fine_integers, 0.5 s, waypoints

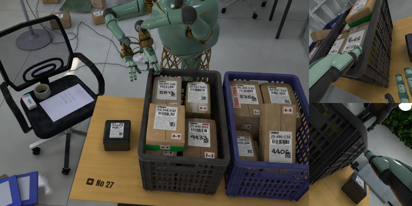R 410 69 165, 24 47 -85, 49 70 52, 24, tips 47 88 62, 22 119 84, 4 128 86. L 376 149 255, 10 -9 -99, 3 -100 9, 0, tips 54 -80 67, 19 -70 88, 5 -75 94. Camera 1055 953 1160, -45 -51 -73, -75 66 0
40954,6922,16546,8495,28037,8178,2351,4686,8752,6203,2211,11878,8379,380,12849,8593,37626,14926,25495,30482,568,1532,0,5441,-8023,6657,1873,-7040,8817,526,-7500,9372

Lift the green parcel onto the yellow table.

40003,5952,20762,9214,28636,8764,2425,4694,8756,6209,2281,12031,8137,402,12920,8518,36715,11701,25588,29997,146,1449,0,5481,-8038,6663,2010,-6421,8760,412,-6618,9224
